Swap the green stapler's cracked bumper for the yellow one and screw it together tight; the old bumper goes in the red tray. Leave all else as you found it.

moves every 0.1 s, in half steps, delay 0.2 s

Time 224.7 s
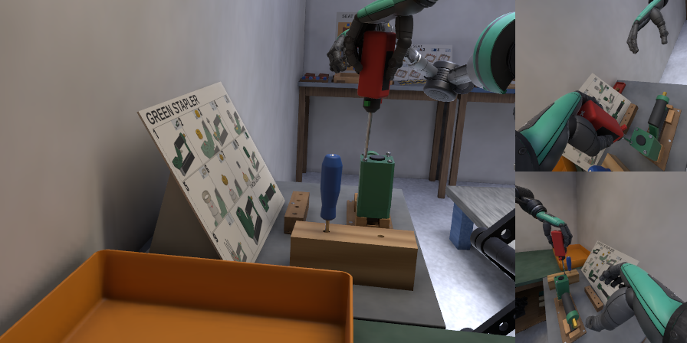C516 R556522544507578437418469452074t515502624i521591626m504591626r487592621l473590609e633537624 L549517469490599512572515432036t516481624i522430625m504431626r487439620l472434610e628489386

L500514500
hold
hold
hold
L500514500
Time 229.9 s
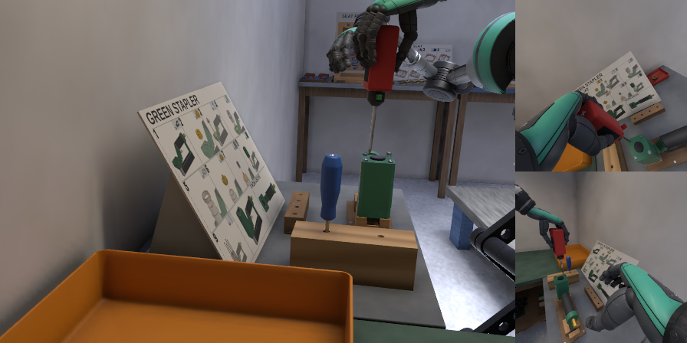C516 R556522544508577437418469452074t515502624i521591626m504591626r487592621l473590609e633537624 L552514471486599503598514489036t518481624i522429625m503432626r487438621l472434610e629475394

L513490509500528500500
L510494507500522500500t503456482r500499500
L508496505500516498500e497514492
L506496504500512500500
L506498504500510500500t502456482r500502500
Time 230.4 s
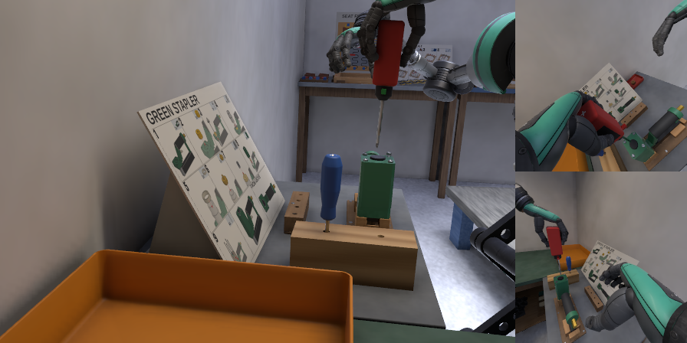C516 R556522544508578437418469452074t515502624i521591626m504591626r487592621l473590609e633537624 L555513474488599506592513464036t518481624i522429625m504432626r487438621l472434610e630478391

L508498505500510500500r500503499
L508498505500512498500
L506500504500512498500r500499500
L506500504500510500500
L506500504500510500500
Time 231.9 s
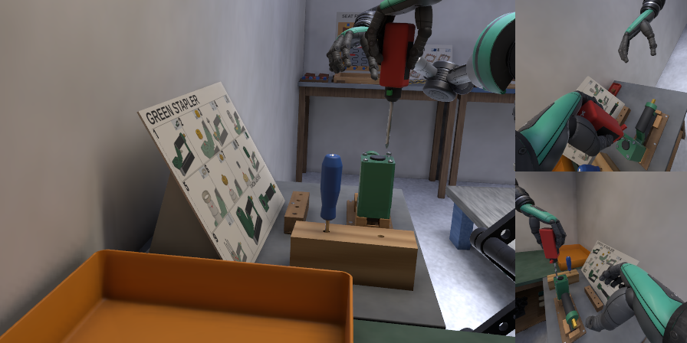C516 R556522544508578437418469452074t515502624i521591626m504591626r487592621l473590609e633537624 L560514478493599509575512435036t516481624i522429625m504431626r487437621l472434610e629483389

hold
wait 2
Lr501500500
hold
hold
L504500500r500502500
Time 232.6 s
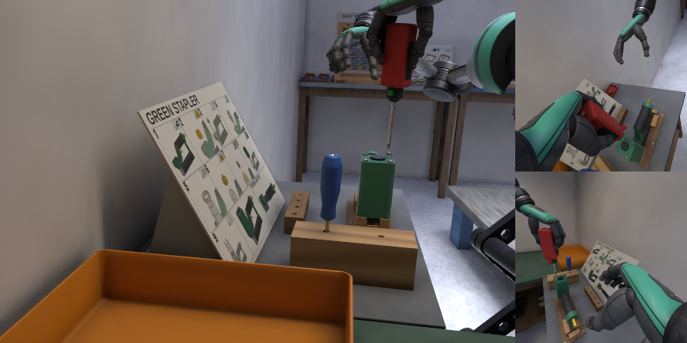C516 R556522544508578437418469452074t515502624i521591626m504591626r487592621l473590609e633537624 L561514479493599509572512431036t516481624i522429625m505431626r487437622l472434610e629484388

L506504500
L504508500
L502510500t503456483r500498500
L502510500
L502510500
L502512500r500503499
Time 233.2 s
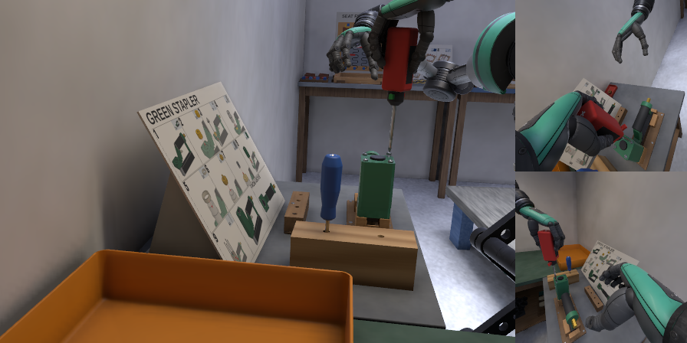C516 R556522544508578437418469452074t515502624i521591626m504591626r487592621l473590609e633537624 L561516479493599509572512431036t516481624i522429625m505431626r487437622l472434610e629485388

L500514498t503457483r501506498
L500516498
Lr500502500
hold
hold
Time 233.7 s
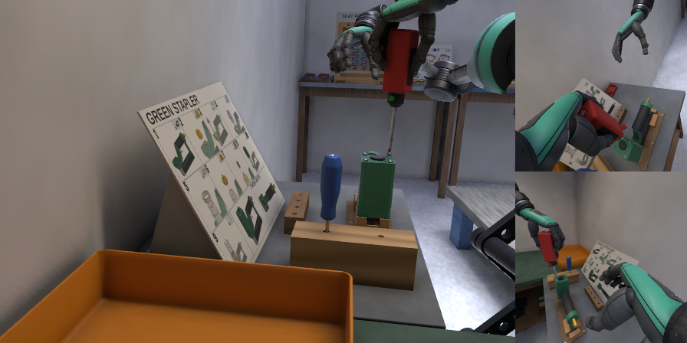C516 R556522544507578437418469452074t515502624i521591626m504591626r487592621l473590609e633537624 L562516479492599510572513431036t516481624i522429625m505431626r487438621l472434610e629485388

Lr500499500
hold
hold
Lr501502499
L498514500
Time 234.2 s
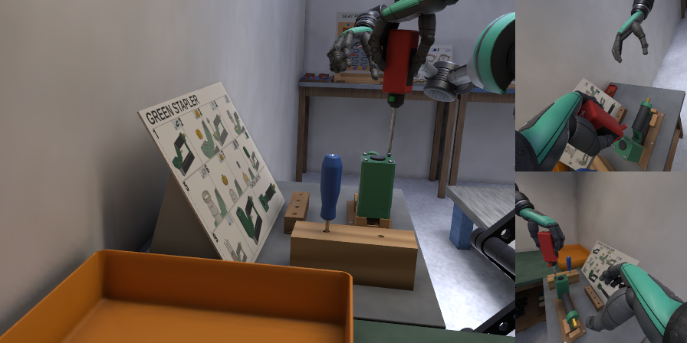C516 R556522544508577437418469452074t515502624i521591626m504591626r487592621l473590609e633537624 L562517479492599510572513432036t516481624i522429625m505431626r487436622l472434610e629485387

hold
Lr500503499
L500514498
hold
hold
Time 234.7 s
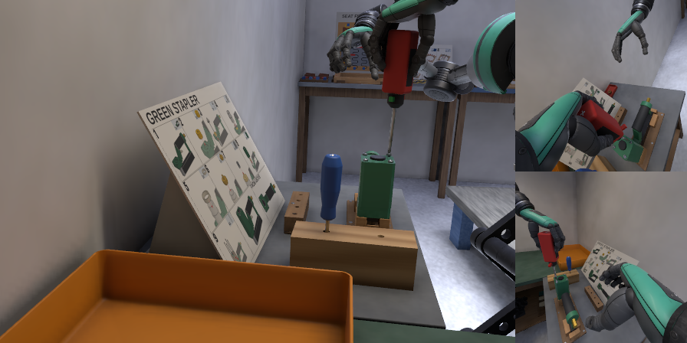C516 R556522544507578437418469452074t515502624i521591626m504591626r487592621l473590609e633537624 L562517479492599510572512431036t516481624i522429625m505431626r487437621l472434610e629485388

L498514500
hold
L500514500t503457483r500501500
hold
L500514498
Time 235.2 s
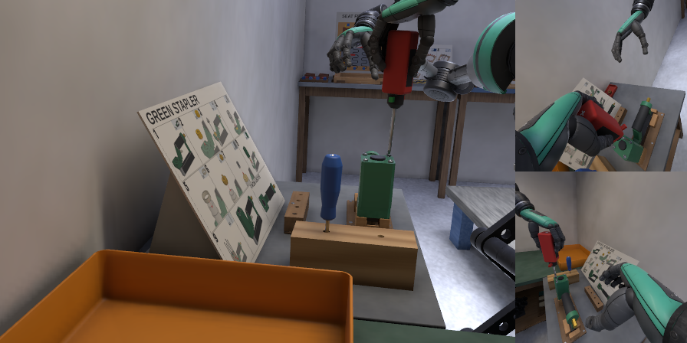C516 R556522544507578437418469452074t515502624i521591626m504591626r487592621l473590609e633537624 L562517479492599510572512431036t516481624i522429625m505431626r487437621l472434610e629485388

hold
hold
L498514500
hold
L500514498
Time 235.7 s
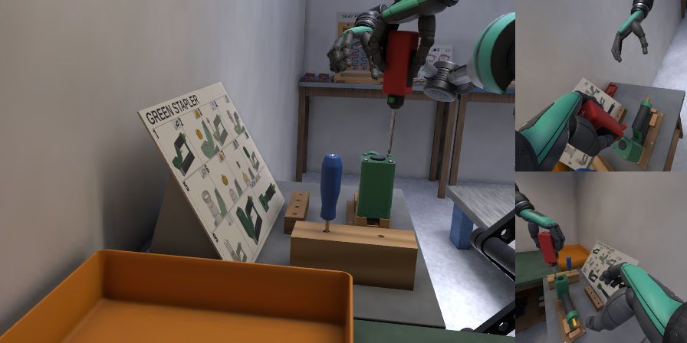C516 R556522544507578437418469452074t515502624i521591626m504591626r487592621l473590609e633537624 L562517479492599510572512432036t516481624i522429625m505431626r487437621l472434610e629485387

L500514498
hold
Lr501500500
L500514500
hold
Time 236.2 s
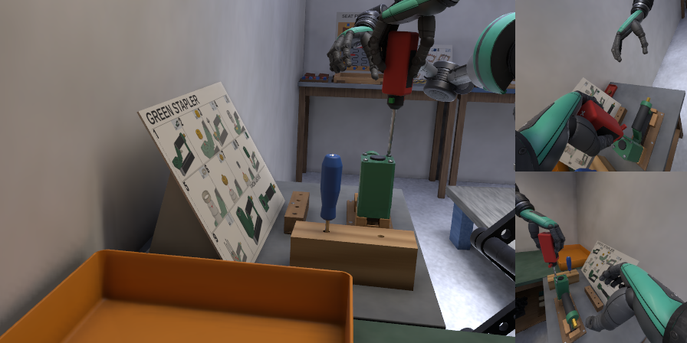C516 R556522544507578437418469452074t515502624i521591626m504591626r487592621l473590609e633537624 L562517479492599510572512432036t516481624i522429625m505431626r487437621l472434610e629485387

Lt504457483r500502500
L498514500
L498514500
L500514500t498456483m500516494r500498500
L502514500498502498500i499521493m501513495
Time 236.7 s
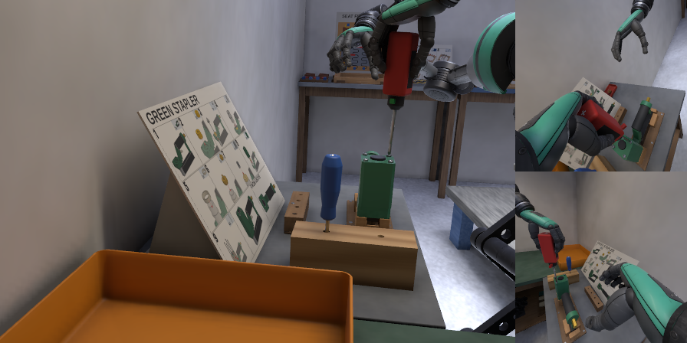C516 R556522544507578437418469452074t515502624i521591626m504591626r487592621l473590609e633537624 L562518478492599510572512432036t520481624i522429625m504433625r487438621l472434610e629485387

Lt489456483i500522493
Lt486457483r501503499
Lt483457482i501523493r501505499
hold
Lt482457482r500499500
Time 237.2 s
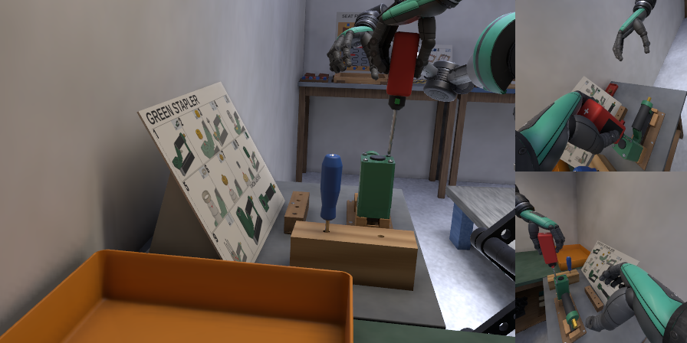C516 R556522543508578437418469452074t515502624i521591626m504591626r487592621l473590609e633537624 L561518478492599510573513433033t530480624i519429624m504437624r487436621l472434610e630485387

Lt481457482i502523493r499495501
L500514502
Lt481457482m501510497r500501500
L500514502r500505499
hold
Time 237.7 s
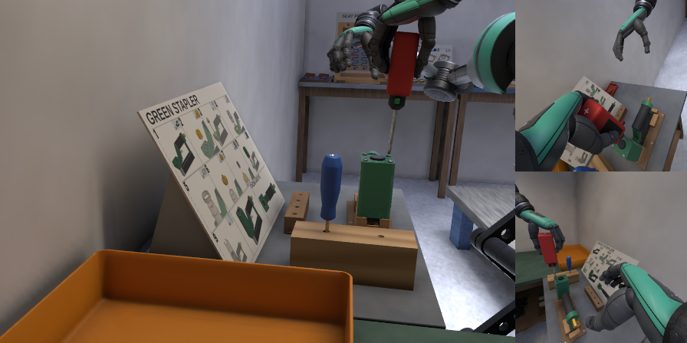C516 R556522544507578437418469452074t515502624i521591626m504591626r487592621l473590609e633537624 L562518478492599510574512433033t529480624i520429625m505436624r487437621l472434610e630485387

Li501522493r500499500
Lr500495501
hold
L500514502498504498500r501500500
L500510502498494498500r500505499e496502500
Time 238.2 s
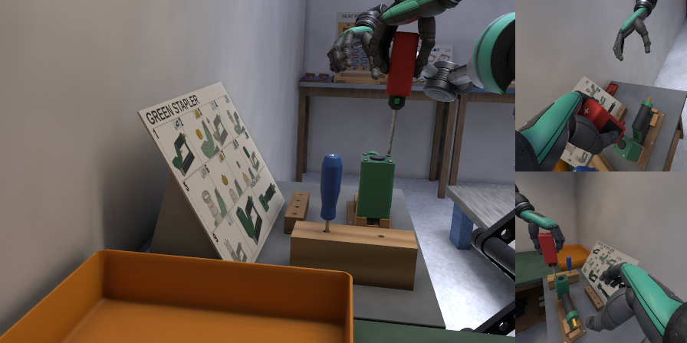C516 R556522544507578437418469452074t515502624i521591626m504591626r487592621l473590609e633537624 L562518478492599510574512434033t529480624i520428624m505436624r488439621l472434610e629485387

L500506502498482500500e498494504
L500504504498476500500r500501500
L500500502498474498500t484456482i500522494r500495501
L500498502500474498500
L500498502500474500500t488457482i500521494r500498500
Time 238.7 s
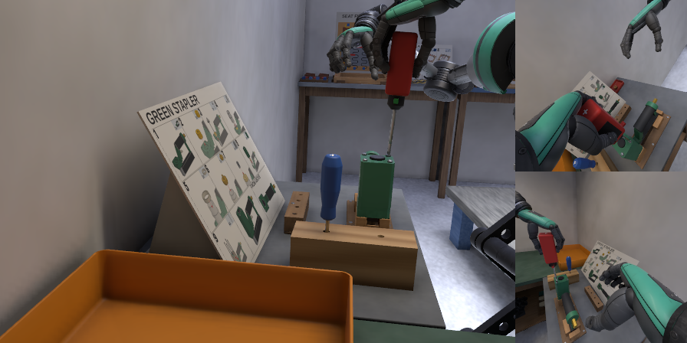C516 R556522544508578437418469452074t515502624i521591626m504591626r487592621l473590609e633537624 L562518479491599508583512445035t523481624i521428625m505434625r488441620l472434610e630483389

L500496502498474502500t490458482m500516494r500506498
L500494502498472500500
L498494502500472500500t493458483i498520495e493480518
L500492500500472500500
L502492500500472500500i498518495m500519493r501503499
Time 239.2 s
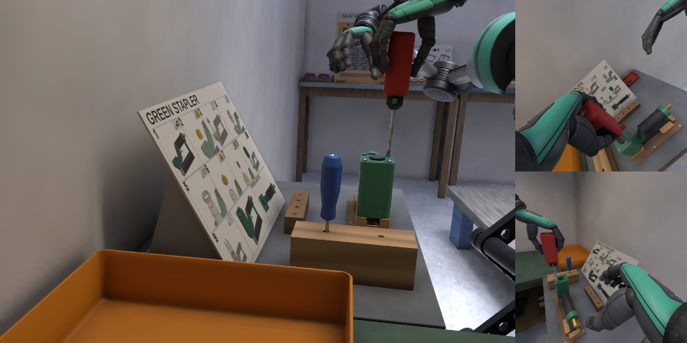C516 R556522544508578437418469452074t515502624i521591626m504591626r487592621l473590609e633537624 L561517479490599505595511471036t512480624i523429625m505430626r487436621l472434610e629475393

L502490500498474500500
L502486500498484500500t504458484r501506498
L502484502t507458484i498515495r501508497
Lt512459485i498514496r501509497
Lt515459486
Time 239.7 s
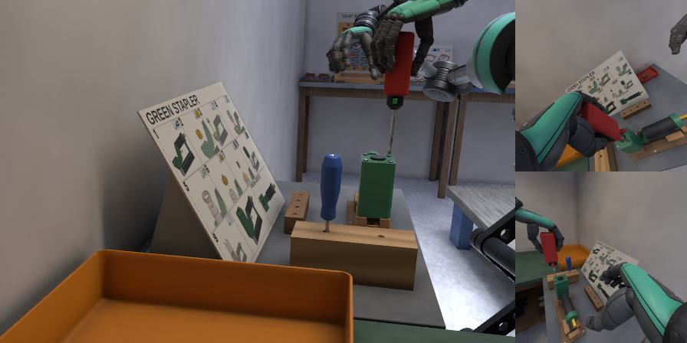C516 R555522544508577437418469452074t515502624i521591626m504591626r487592621l473590609e633537624 L561516479488599503599512494034t501480623i523433625m506429627r487435622l472434610e628470398

Lt515458485r501507498
Lt514458485i498515495r501505498
Lt513457484r501502499
hold
Lt511457483i498518494
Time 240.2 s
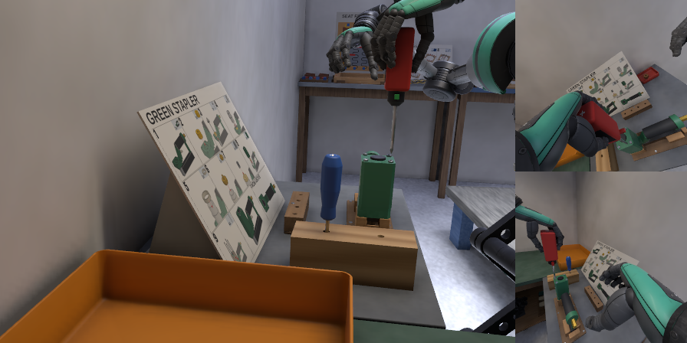C516 R556522544508578437418469452074t515502624i521591626m504591626r487592621l473590609e633537624 L561516479489599502599512494036t507480624i523431625m506429627r487438621l472434610e628470399

hold
L500496500
L500484498
L500472494t508458483i498520494r500501500
L497470478500502500500
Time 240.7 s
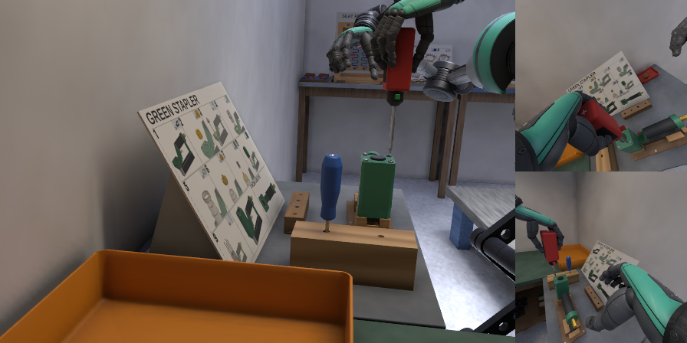C516 R556522544508578437418469452074t515502624i521591626m504591626r487592621l473590609e633537624 L561516479489599502599511494036t513480624i522429625m506429626r487439620l472434610e628470399

L491476458500506500500
L482480433502508498500i499521493r500497501e521538455
L476486415502510498500
L474492405502512500500
L476498405500512500500
